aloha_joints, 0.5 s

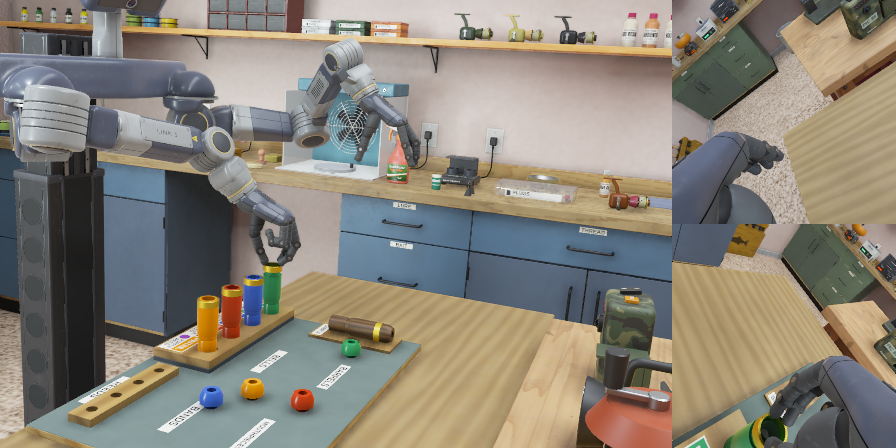R joints 33 100 -99 108 66 -51 53, 473 -16 142, 3 2 -100, 82 57 4, 16, tips 15 31 124, 23 62 125, 6 62 125, -10 40 66, -22 39 60. L joints 48 92 -55 87 63 -98 39, 559 276 316, -1 0 -100, -99 -17 1, 96, tips 15 12 123, 21 -106 124, 4 -106 125, -13 -107 122, -28 -104 102. Torso joints 533. Base. Camera 1200 -1142 511, -46 86 -22, 88 48 6
[0.842, 1.608, -0.961, 1.527, 1.104, -1.714, 0.688, 1.00, 0.015, 0.012, 0.123, 0.021, -0.106, 0.124, 0.004, -0.106, 0.125, -0.013, -0.107, 0.122, -0.028, -0.104, 0.102, 0.572, 1.740, -1.723, 1.886, 1.147, -0.886, 0.920, 0.17, 0.015, 0.031, 0.124, 0.023, 0.062, 0.125, 0.006, 0.062, 0.125, -0.010, 0.040, 0.066, -0.022, 0.039, 0.060, 0.533, 0.000, 0.000, 0.000]

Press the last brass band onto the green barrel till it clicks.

[0.839, 1.608, -0.963, 1.519, 1.103, -1.712, 0.686, 1.00, 0.015, 0.012, 0.123, 0.021, -0.106, 0.124, 0.004, -0.106, 0.125, -0.013, -0.107, 0.122, -0.028, -0.104, 0.102, 0.566, 1.696, -1.761, 1.882, 1.086, -0.874, 0.939, 0.17, 0.015, 0.032, 0.124, 0.024, 0.063, 0.125, 0.006, 0.062, 0.125, -0.010, 0.041, 0.066, -0.021, 0.039, 0.060, 0.532, 0.000, 0.000, 0.000]
